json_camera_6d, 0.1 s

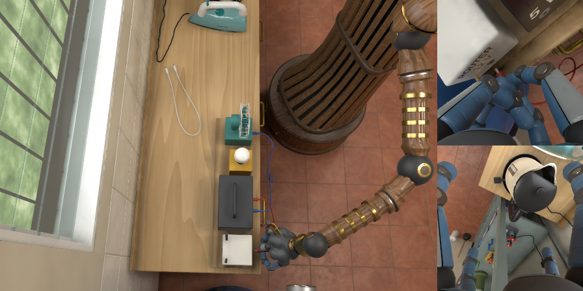R 103 -895 1564, -6 33 94, -95 -31 5, 195, tips 0 -110 179, 109 0 179, 0 109 179, -109 0 179. L 167 395 1470, -52 26 81, -1 -96 30, 5, tips 0 2 163, -26 0 111, 1 -23 164, 16 0 142. Base. Camera 1560, 1 -31 -95
{"right": {"position": [0.103, -0.895, 1.564], "rotation": [-0.312, 0.891, -0.329, -0.948, -0.313, 0.051], "gripper": 0.195, "thumb": [0.000, -0.110, 0.179], "index": [0.109, 0.000, 0.179], "middle": [0.000, 0.109, 0.179], "ring": [-0.109, 0.000, 0.179]}, "left": {"position": [0.167, 0.395, 1.470], "rotation": [-0.853, -0.147, -0.501, -0.010, -0.955, 0.296], "gripper": 0.005, "thumb": [0.000, 0.002, 0.163], "index": [-0.026, 0.000, 0.111], "middle": [0.001, -0.023, 0.164], "ring": [0.016, 0.000, 0.142]}, "base": [0.000, 0.000, 0.000]}

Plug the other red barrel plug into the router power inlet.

{"right": {"position": [0.103, -0.895, 1.564], "rotation": [-0.312, 0.891, -0.330, -0.948, -0.314, 0.051], "gripper": 0.195, "thumb": [0.000, -0.110, 0.179], "index": [0.109, 0.000, 0.179], "middle": [0.000, 0.109, 0.179], "ring": [-0.109, 0.000, 0.179]}, "left": {"position": [0.161, 0.396, 1.471], "rotation": [-0.851, -0.150, -0.503, -0.011, -0.953, 0.303], "gripper": 0.000, "thumb": [0.000, -0.010, 0.150], "index": [-0.026, 0.000, 0.114], "middle": [0.000, -0.005, 0.153], "ring": [0.023, 0.000, 0.134]}, "base": [0.000, 0.000, 0.000]}
